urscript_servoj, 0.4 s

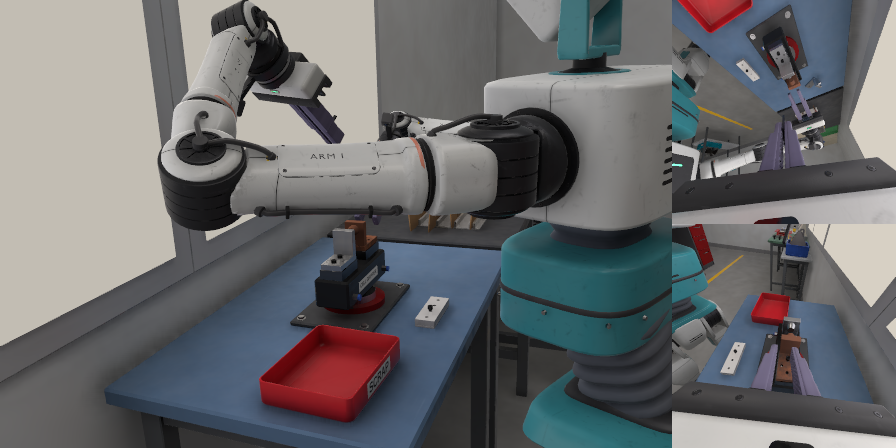R joints 75 20 -65 51 -58 92 -83, 523 -18 1026, -36 74 -56, 91 42 -3, 24. L joints 91 60 -59 106 -57 77 148, 443 132 1212, 15 -73 -67, 99 12 8, 4. Torso joints 392. Base. Camera -344 812 1355, 73 -63 -27, -66 -75 -6
servoj([1.3107, 0.3466, -1.1337, 0.8908, -1.0070, 1.6117, -1.4411]) # right
rq_move(206) # right
servoj([1.5969, 1.0422, -1.0383, 1.8415, -1.0019, 1.3496, 2.5757]) # left
rq_move(247) # left
set_torso([0.392])
set_base([0.000, 0.000, 0.0000])

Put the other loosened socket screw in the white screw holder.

servoj([1.2831, 0.2904, -1.1488, 0.8312, -1.0365, 1.5759, -1.4975]) # right
servoj([1.5952, 1.0432, -1.0375, 1.8411, -1.0000, 1.3487, 2.5735]) # left
rq_move(254) # left
set_base([0.000, 0.000, 0.0001])
